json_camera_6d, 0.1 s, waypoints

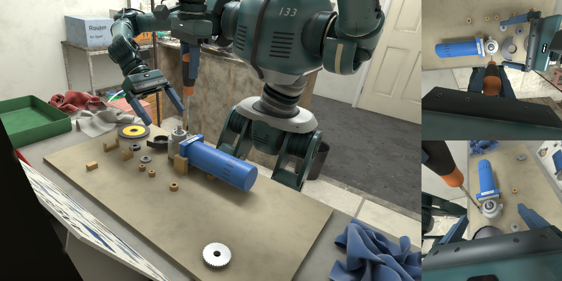R -121 -70 751, 56 82 -9, -61 33 -72, 110. L -53 -169 699, -7 88 47, -55 -43 72, 29. Base. Camera 438, 7 -88 -47
{"right": {"position": [-0.121, -0.070, 0.751], "rotation": [0.559, -0.456, -0.692, -0.613, 0.334, -0.716], "gripper": 0.110}, "left": {"position": [-0.053, -0.169, 0.699], "rotation": [-0.832, 0.209, -0.514, -0.550, -0.427, 0.718], "gripper": 0.029}, "base": [0.000, 0.000, 0.000]}

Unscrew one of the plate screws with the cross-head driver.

{"right": {"position": [-0.121, -0.070, 0.750], "rotation": [0.562, -0.446, -0.696, -0.614, 0.338, -0.713], "gripper": 0.110}, "left": {"position": [-0.053, -0.169, 0.700], "rotation": [-0.989, -0.002, -0.146, -0.127, -0.475, 0.871], "gripper": 0.000}, "base": [0.000, 0.000, 0.000]}
